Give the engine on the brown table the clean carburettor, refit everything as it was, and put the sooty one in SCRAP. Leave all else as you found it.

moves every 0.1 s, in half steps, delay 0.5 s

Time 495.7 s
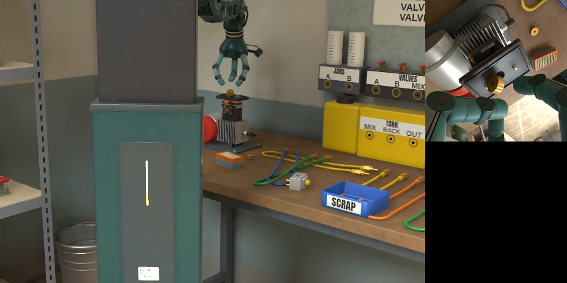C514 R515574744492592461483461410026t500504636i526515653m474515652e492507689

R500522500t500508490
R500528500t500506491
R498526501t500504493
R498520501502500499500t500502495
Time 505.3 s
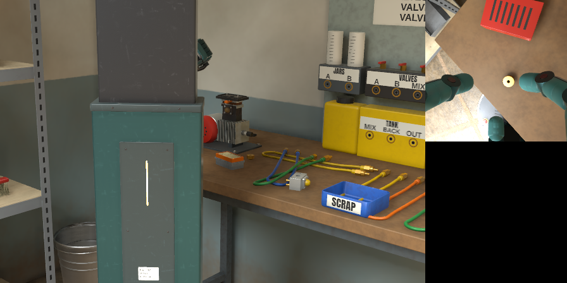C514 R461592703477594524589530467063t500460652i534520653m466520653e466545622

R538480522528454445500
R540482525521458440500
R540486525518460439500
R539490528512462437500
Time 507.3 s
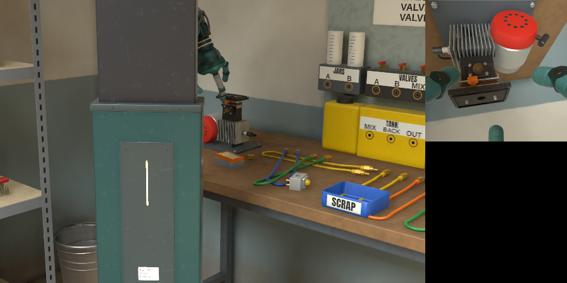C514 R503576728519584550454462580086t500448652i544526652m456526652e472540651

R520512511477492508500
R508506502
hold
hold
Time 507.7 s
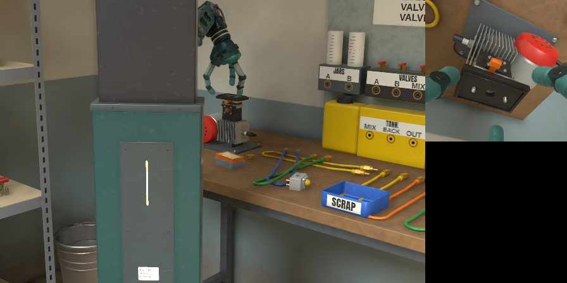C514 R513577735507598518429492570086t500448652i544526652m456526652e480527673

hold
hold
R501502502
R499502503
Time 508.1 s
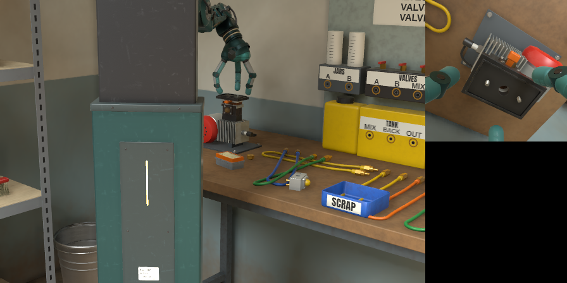C514 R518578738500600500423500564086t500448652i544526652m456526652e486515686

R498502501
hold
hold
R502510499t500505500i496497500m504497500
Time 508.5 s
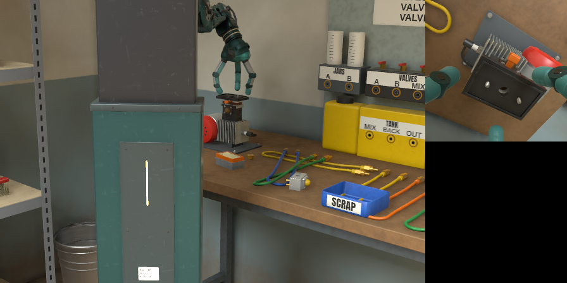C514 R518578737500600501423500564086t500448652i544526652m456526652e485515685

R502522499
R500526500498500501500t500505500
R500524500t500505500i496498500m504497500
R500514500t500505500i496498500m504497500
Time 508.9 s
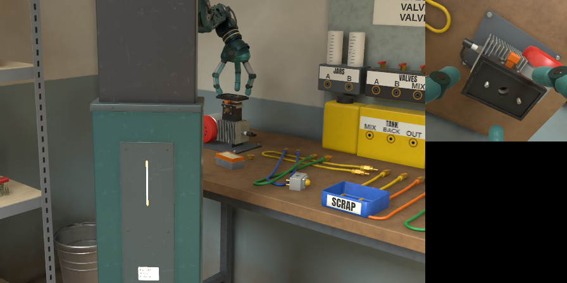C514 R518579737500600500423500564086t500448652i544526652m456526652e485515685

Rt500505500i496497500m504497500
Rt500505500i496497500m504497500
Rt500505500i496497500m504497500
Rt500500499i496497500m504497500
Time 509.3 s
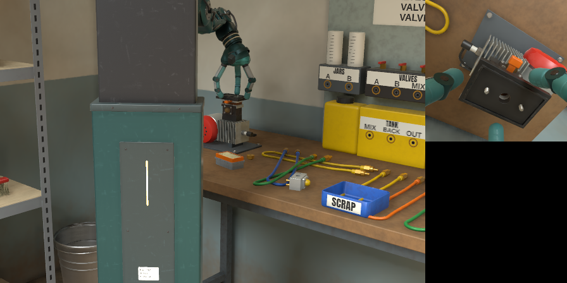C514 R518582737500600500423500564078t500453653i541524652m459524652e486514686

Rt500503499i496498499m504498499
Rt500508498i491495497m509495497
Rt500513498i486492496m514492496
Rt500512497i486492496m514492496
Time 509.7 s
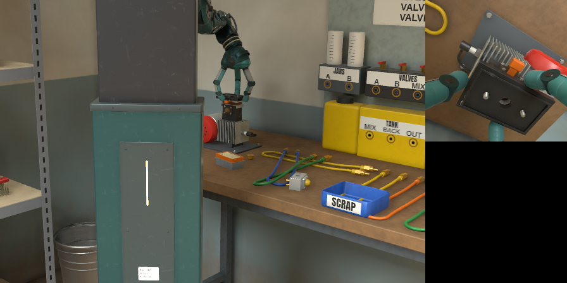C514 R518584737500600500423500564067t500459653i536521653m464521653e486513687

Rm514492496
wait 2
R498490501t500510498
R498478501
R498474501
R498476501
R498484501
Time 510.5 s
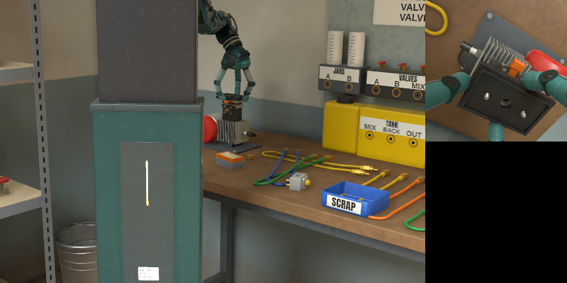C514 R518584737500600500423500564063t500461652i535520652m465520652e486513687

Rt500505499i485492496m515492496
Ri485492496m515492496
Ri485492496m515492496
Ri485493496m515493496
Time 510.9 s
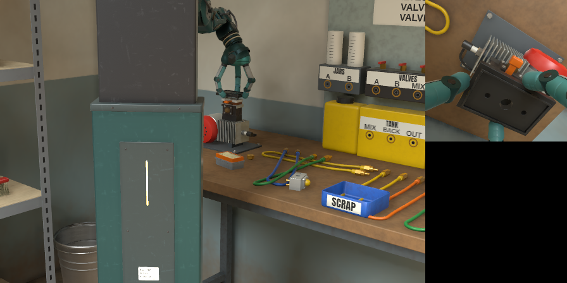C514 R518581737500600500423500564063t500461652i535520652m465520652e486514686

Ri485493496m515493496
R500498500i485493496m515493496
Ri485493496m515494496
R502498499i485494496m515494496
Ri485494496m515494496
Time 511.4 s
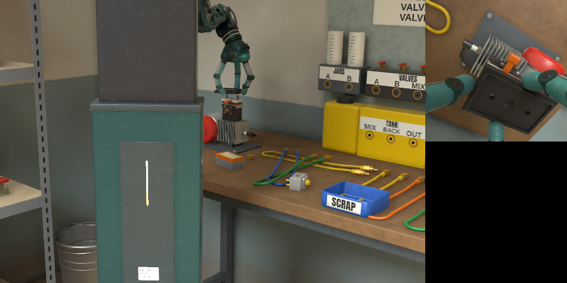C514 R518579737500600500423500564059t500465651i534520652m466520652e486515686

Ri485494496m515494496
Ri485495496m515495496
R499492498i485495496m515495496
R499476491502500499500i485495496m515495496
R499474478507500496500i485495496m514496496
R498484457517502493500i485496496m515496496
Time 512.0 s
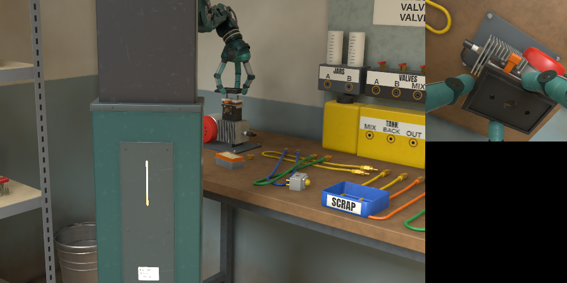C514 R518579737500600500423500564058t500465652i534519652m467519652e486515686

R496494440522502490500i486496497m514496497
R495498420527506487500i486496497m515496497
R494500405530508485500i485496496m515496496
R493504396524510486500i484496496m516496496
R495508395516510491500i484496496m516496496
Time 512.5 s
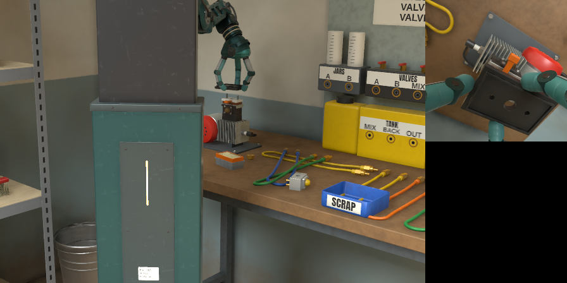C514 R518575735501600502423500564058t500465652i533519652m467519652e485519682

R496518396508512493500t500503499i484496496m516496496
R496530401502512496500i484496496m516496496
R497544407496512500500i484496496m516496496
R497558414493512504500i484496496m516496496
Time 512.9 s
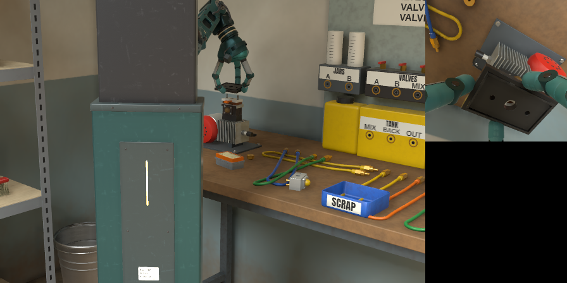C514 R517574720510597521426494566060t500466652i535520652m465520652e479536660

R496572429486512508500i483497496m517497496
R499584443478512515500t500502499i483497496m517497496
R501594462476510518500i483497496m517497496
R501600474480508518500i483497496m517497496
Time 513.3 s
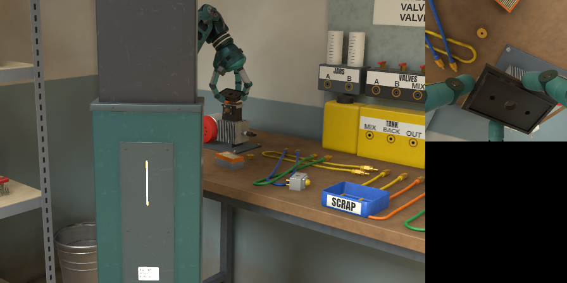C514 R516578699518595527431492572060t500466651i535520652m465520652e472544637

R501592486485506513500i483497496m517497496
R500578493487504510500t500502500i483497496m517497496
R499556498491500508500i483497496m517497496
R499536498494500506500i483497496m517497496
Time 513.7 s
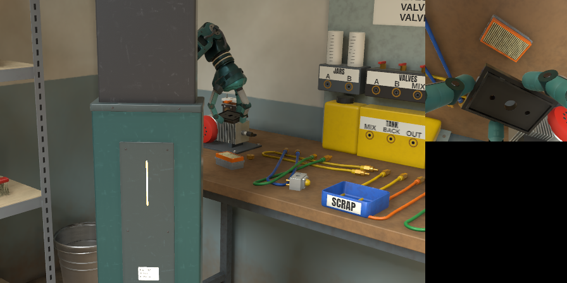C514 R516592683514598517437495578060t500465651i535520652m465520652e469545628

R500518500i483497496m517498496
Ri483497496m517498496
Ri483498496m517498496
Ri483498496m517498496
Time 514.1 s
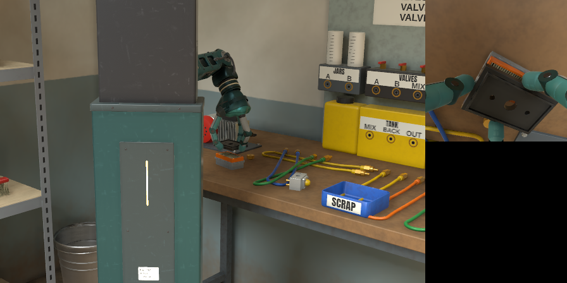C514 R516612679504600504442499581060t500465651i535520652m465520652e472544633

Rt500501500i486496497m514496497
Ri493499499m507499499
R500502500t500499500i500500501m499500500
Ri501500500
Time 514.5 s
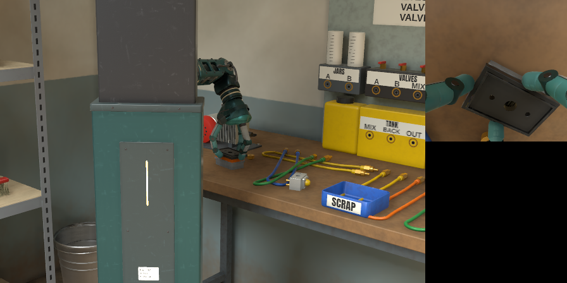C514 R516616678501600502442499581060t500465652i534520652m465520652e474544636

R500500500t500498500i501501500m499501500
R498486501t500497500i501501500m498501500
R498468501t500496500i503502500m497502500
R499444503500494500500t500488500i509505500m491505500
R500424504500484500500t500486500i510506500m490506500
R501410513500466500500t500488501i507504500m493504500
R500406523500446500500
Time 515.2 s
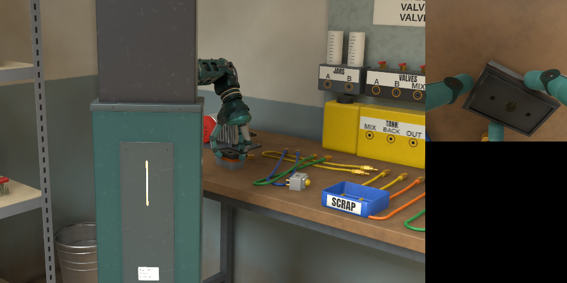C514 R516616678501600502442499581064t500464652i537521652m464521652e474544636

R500412537498434501500
R500420548497428499500t500499500
R499432563499428498500
R499446574500428500500
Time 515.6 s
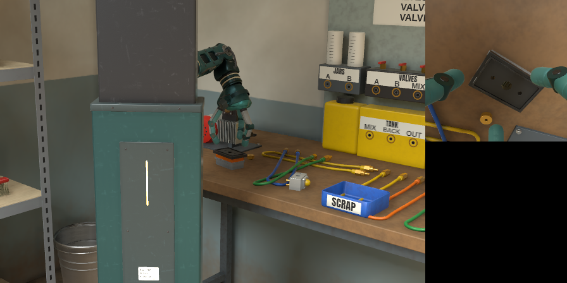C514 R516606679501600502438499578081t500453652i543525652m457525652e473544634

R498460582500428500500
R500470588500426500500
R499482591500426500500
R499490591500428500500
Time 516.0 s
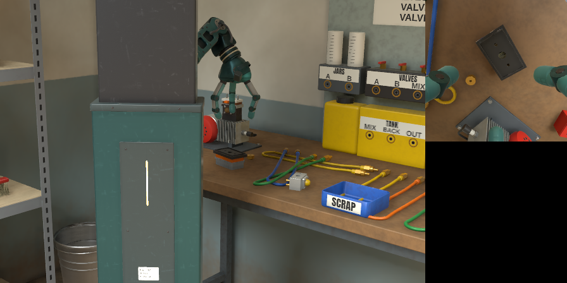C514 R516585687500600501408500538090t500447653i546526652m454527652e472544635

R498496593500428500500
R498500593502428499500
R498502593503438501500
R499502591503450501500
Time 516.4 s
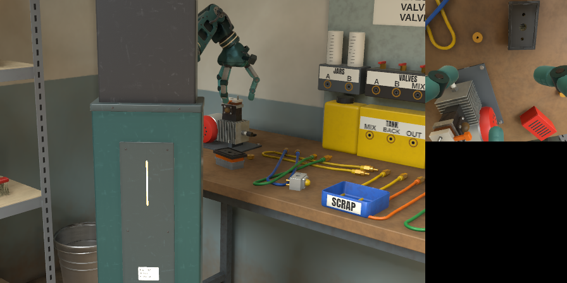C514 R515578705500600500401500486090t500447653i546526652m454527652e475542643

R500512572503468501500
R500526544502484499500
R498524517
R498512504
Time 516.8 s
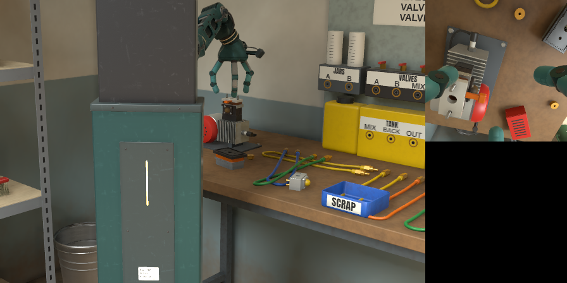C514 R515577724500600499421500438090t500447653i546526652m454527652e478538653

hold
R499500498501500502500
hold
hold
